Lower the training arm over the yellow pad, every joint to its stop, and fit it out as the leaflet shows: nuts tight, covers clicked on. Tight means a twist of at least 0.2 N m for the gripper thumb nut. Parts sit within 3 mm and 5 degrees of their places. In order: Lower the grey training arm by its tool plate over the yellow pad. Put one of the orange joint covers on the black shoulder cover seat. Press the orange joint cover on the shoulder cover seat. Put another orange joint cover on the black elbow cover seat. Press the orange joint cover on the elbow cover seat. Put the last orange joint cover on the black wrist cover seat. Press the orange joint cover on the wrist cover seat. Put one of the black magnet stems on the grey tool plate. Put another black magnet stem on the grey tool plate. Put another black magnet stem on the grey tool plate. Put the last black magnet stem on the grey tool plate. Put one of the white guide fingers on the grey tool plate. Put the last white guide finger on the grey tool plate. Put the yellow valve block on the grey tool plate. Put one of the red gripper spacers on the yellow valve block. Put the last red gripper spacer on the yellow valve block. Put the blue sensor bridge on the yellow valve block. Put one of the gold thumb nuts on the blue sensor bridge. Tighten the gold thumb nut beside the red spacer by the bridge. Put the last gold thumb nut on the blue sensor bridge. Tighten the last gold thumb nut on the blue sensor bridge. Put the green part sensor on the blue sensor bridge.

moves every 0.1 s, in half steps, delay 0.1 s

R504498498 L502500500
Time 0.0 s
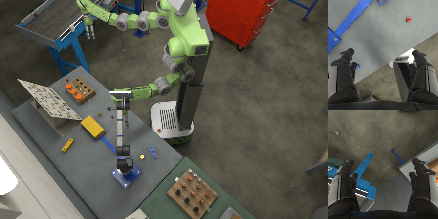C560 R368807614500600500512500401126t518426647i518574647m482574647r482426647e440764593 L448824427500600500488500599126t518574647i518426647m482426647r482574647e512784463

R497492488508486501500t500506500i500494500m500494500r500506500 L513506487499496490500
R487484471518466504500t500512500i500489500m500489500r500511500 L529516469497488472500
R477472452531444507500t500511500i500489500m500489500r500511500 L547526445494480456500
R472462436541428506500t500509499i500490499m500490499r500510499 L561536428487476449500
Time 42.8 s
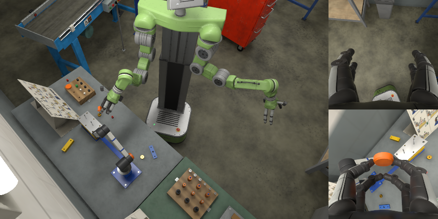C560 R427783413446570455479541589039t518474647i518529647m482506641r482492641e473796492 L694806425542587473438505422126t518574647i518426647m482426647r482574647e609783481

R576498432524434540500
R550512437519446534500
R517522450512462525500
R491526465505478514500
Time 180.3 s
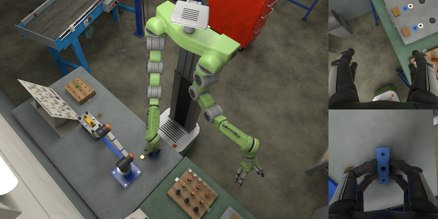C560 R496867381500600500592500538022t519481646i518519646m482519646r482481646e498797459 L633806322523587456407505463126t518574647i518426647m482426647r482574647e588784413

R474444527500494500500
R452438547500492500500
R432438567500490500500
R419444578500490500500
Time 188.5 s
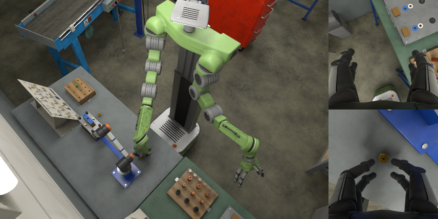C560 R479860376500600500400500506035t519474646i518526646m482526646r482474647e490781451 L633806322523587455407505463126t518574647i518426647m482426647r482574647e588784413

R498508504
R497518506
R499526506500500498500
R498526502
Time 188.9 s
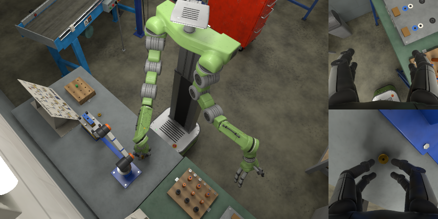C560 R479861376500600500400500506035t519474646i518526646m482526646r482474647e490782451 L633806322523587455407505463126t518574647i518426647m482426647r482574647e588784413

R500520502500500500500
R500510502
hold
R500498504
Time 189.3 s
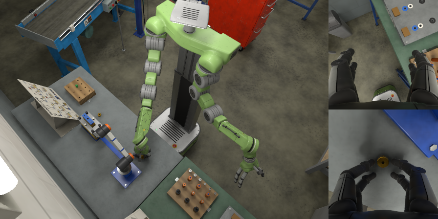C560 R478867376500600500400500506035t519474646i518526646m482526646r482474647e490782450 L633806322523587456407505463126t518574647i518426647m482426647r482574647e588784413

hold
hold
R500500504t500502500i500498500m500498500r500503500
Rt500508500i500492500m500492500r500508500
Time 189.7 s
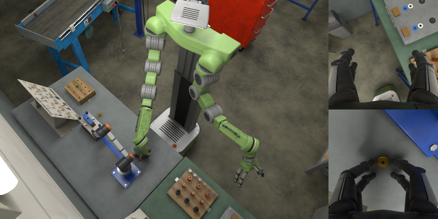C560 R478867376500600500400500506035t519474646i518526646m482526646r482474647e490783450 L633806322523587455407505463126t518574647i518426647m482426647r482574647e588784413

R500500504t500511500i500488500m500488500r500512500
Rt500506500i500495500m500495500r500505500
Rt500504499i500493498m500494498r500506498
Rt500509495i500484493m500488494r500512494
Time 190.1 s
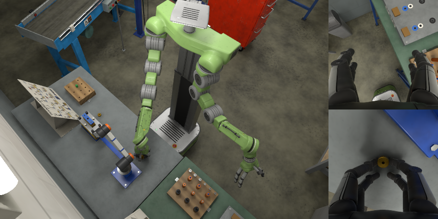C560 R478867376500600500400500506023t519481647i518520647m482517646r482483647e490783450 L633806322523587455407505463126t518574647i518426647m482426647r482574647e588784413

Rt500515493i500477490m500481491r500519491
Rm500485493
Rt500516494i500477491m500490496r500511496
Rr500510496
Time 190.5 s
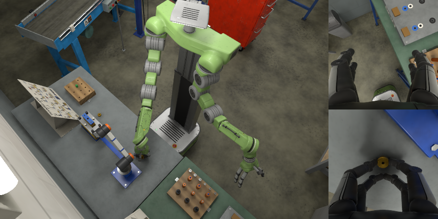C560 R478867376500600500400500506020t519482646i518518646m482506641r482494641e490783450 L633806322523587456407505463126t518574647i518426647m482426647r482574647e588784413

Rt500516494
R500496504
R500488504
R499478506
R490458517500506500500
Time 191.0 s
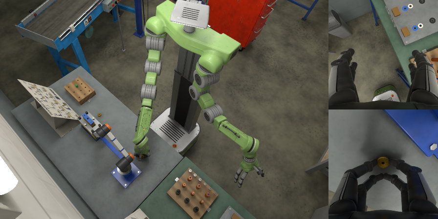C560 R478865376500600500400500506020t519482646i518518646m482506642r482495642e490783450 L633806322523587456407505463126t518574647i518426647m482426647r482574647e588784413

R477440534500512500500
R460432560500514500500
R443434582500516500500
R432438593502520500500
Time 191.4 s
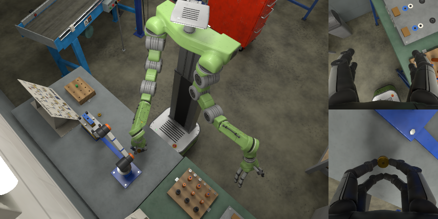C560 R472853385500600499401500515020t519482646i518518646m482506642r482495642e489785460 L633806322522587456407505463126t518574647i518426647m482426647r482574647e588784413

R429442595502520500500
R424444590504520500500
R419444582504520500500
R412444573504520500500
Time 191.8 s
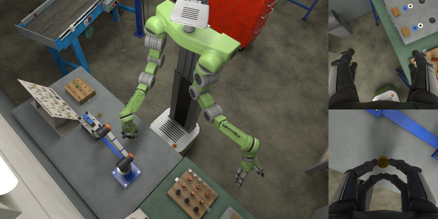C560 R456840405500600499404501529020t519482646i518518646m482506642r482495642e485786476 L633806322522587455407505463126t518574647i518426647m482426647r482574647e588784413

R404442565502518500500
R397442554502518500500
R392442542502520502500
R388442531502520502500
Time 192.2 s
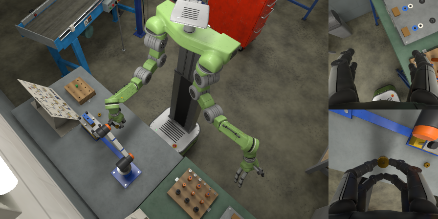C560 R435828417501600499410501543020t519482646i518518646m482506642r482495642e479781481 L633806322522587455407505463126t518574647i518426647m482426647r482574647e588784413

R386444523502520500500
R383446515502520500500
R385452511500518502500
R400470509500516502500
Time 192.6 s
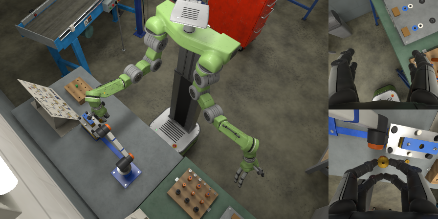C560 R410817421501600500417501556020t519482646i518518646m482506642r482495642e464770476 L633806322523587455407505463126t518574647i518426647m482426647r482574647e588784413

R421492510498512502500
R454516506498508502500e471494493 Le500502498
R482532504
R498528502
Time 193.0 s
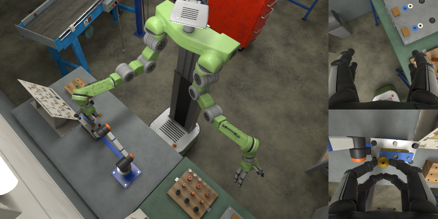C560 R396817422501600500422501562020t519482646i518518646m482506642r482495642e453764473 L633806322523587455407505463126t518574647i518426647m482426647r482574647e588784413

R502516502
hold
hold
hold
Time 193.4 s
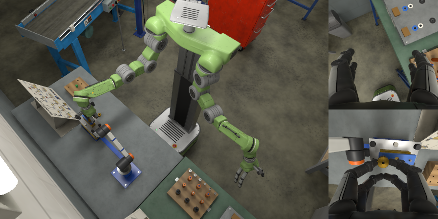C560 R396820422500600500422500562020t519482646i518518646m482506642r482495642e453766473 L633806322523587456407505463126t518574647i518426647m482426647r482574647e588784412

R500502504496500504500
R500506504
R500510504496500502500
R500508504
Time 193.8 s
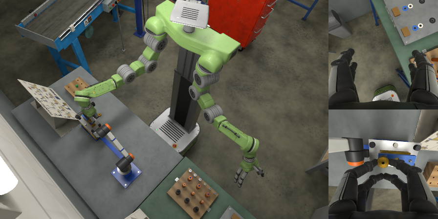C560 R396821422498600498422500562020t519482646i518518646m482506642r482495642e454768474 L633806322523587455407505463126t518574647i518426647m482426647r482574647e588784412

R500508504
R500508504
hold
R500502502
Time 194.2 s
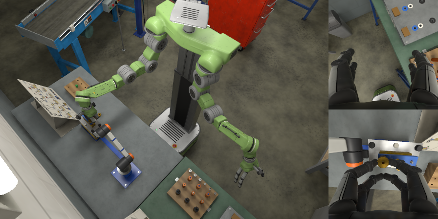C560 R396823422498600498422500562020t519482646i518518646m482506642r482495642e454770474 L633806322523587455407505463126t518574647i518426647m482426647r482574647e588784412

hold
hold
hold
R504500498500548500500
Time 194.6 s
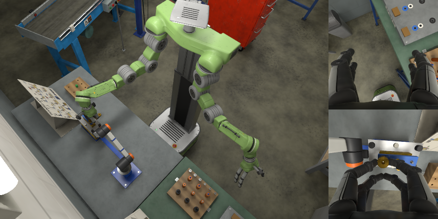C560 R396823422498600497422500562020t518482646i518518646m482506642r482495642e454770474 L633806322523587455407505463126t518574647i518426647m482426647r482574647e588784412

R507500491500596500500t500515494m500491496r500508496
R507500487500612500500t500514495i500478491m500492497
R505500485500614498500
R501500486500614498500i500479492r500507497
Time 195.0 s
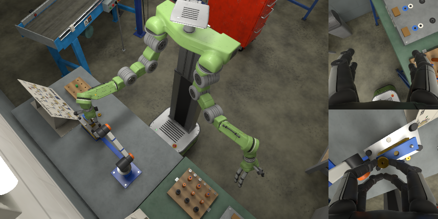C560 R397823420497600499477500597020t518482646i518518646m482506642r482495642e455772473 L633806322523587455407505463126t518574647i518426647m482426647r482574647e588784412

R497502486500614500500m500493497
R493502487500614500500
R491500489500614500500
R487500491500614500500
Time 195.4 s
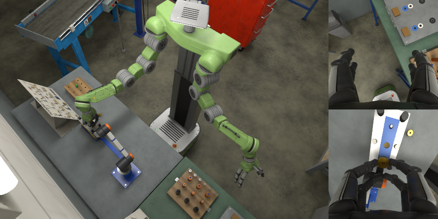C560 R396823416498600502558500581020t518482646i518518646m482506642r482494642e453774469 L633806322523587455407505463126t518574647i518426647m482426647r482574647e588784412

R485502493498614500500
R484500498498614500500
R484500502500614500500
R482502506500614500500
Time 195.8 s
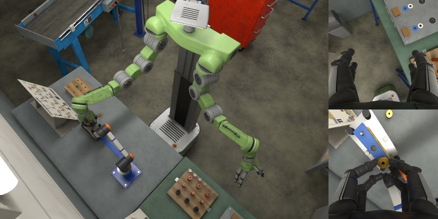C560 R393823414500600503600500509020t518482646i518518646m482506642r482494642e449773466 L633806322523587455407505463126t518574647i518426647m482426647r482574647e588784412

R483500510500614500500
R485500513498614500500
R487502515498614500500
R492500517500614500500
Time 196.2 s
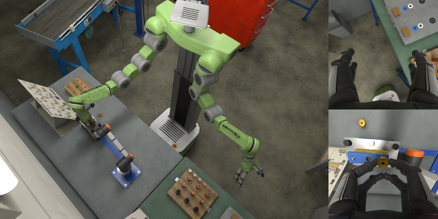C560 R390823415502600502572500431020t518482646i518518646m482506642r482494642e445773465 L633806322523587456407505463126t518574647i518426647m482426647r482574647e588784412

R494500519500614500500
R498502520500614500500
R502502520500614500500
R506500520500614500500
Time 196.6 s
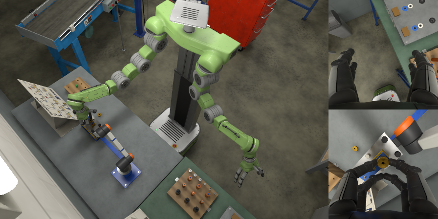C560 R388823419503600500495500400020t518482646i518518646m482506642r482494642e444776467 L633806322523587455407505463126t518574647i518426647m482426647r482574647e588784412

R508500519498614500500i499480492r500507497
R512502517498614500500
R513500515500614500500
R515500511500614498500
